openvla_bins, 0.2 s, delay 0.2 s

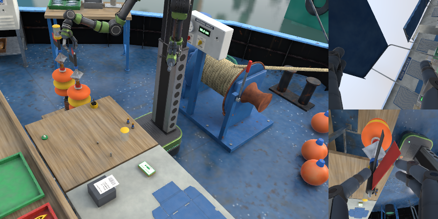R -690 -451 2104, 13 84 52, 50 -51 70, 42, tips 0 -30 145, 12 29 146, -12 29 147. L 38 -292 1559, -4 5 -100, -15 99 5, 126, tips 0 75 145, 12 -74 147, -12 -74 147. Base. Camera 2178, 10 -77 -63

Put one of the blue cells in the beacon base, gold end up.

127 132 130 128 128 128 84 128 128 128 128 128 128 128 128 128 128 128 128 128 128 128 255 128 128 128 128 128 128 128 128 128 128 128 128
